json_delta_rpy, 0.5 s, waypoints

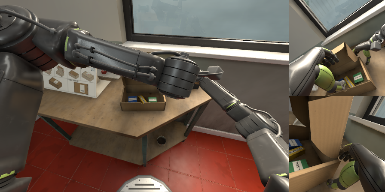R 620 -105 44, 3 50 -87, 70 61 38, 68, tips 15 5 124, 21 88 125, 4 88 125, -12 89 122, -27 90 109. L 439 -61 215, 39 1 -92, -91 -12 -39, 55, tips 15 -12 124, 21 -82 125, 4 -83 125, -13 -83 122, -27 -85 110. Base. Head 0 44. Camera 105 -2 460, 72 0 -69, 0 -100 0

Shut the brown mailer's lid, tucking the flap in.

{"right": {"position": {"x": 0.1, "y": 0.4, "z": 0.0}, "thumb": {"thumb_x": 0.1, "thumb_y": 0.0, "thumb_z": 0.0}, "index": {"index_x": -0.2, "index_y": 0.7, "index_z": 0.1}, "middle": {"middle_x": 0.0, "middle_y": 0.1, "middle_z": 0.0}, "ring": {"ring_x": 0.0, "ring_y": 0.2, "ring_z": 0.0}, "little": {"little_x": 0.1, "little_y": 0.3, "little_z": 0.2}}, "left": {"position": {"x": 19.0, "y": -6.8, "z": 42.8}, "rotation": {"roll": 5.5, "pitch": 1.5, "yaw": -1.3}, "grip": 0.59, "thumb": {"thumb_x": 0.1, "thumb_y": 0.3, "thumb_z": 0.0}, "index": {"index_x": 0.0, "index_y": 0.0, "index_z": -0.3}, "middle": {"middle_x": 0.0, "middle_y": -0.1, "middle_z": -0.3}, "ring": {"ring_x": 0.0, "ring_y": 0.2, "ring_z": 0.0}, "little": {"little_x": -0.1, "little_y": 0.0, "little_z": 0.0}}, "base": {"forward": 0.1, "left": 0.0, "turn_left": 0.0}}
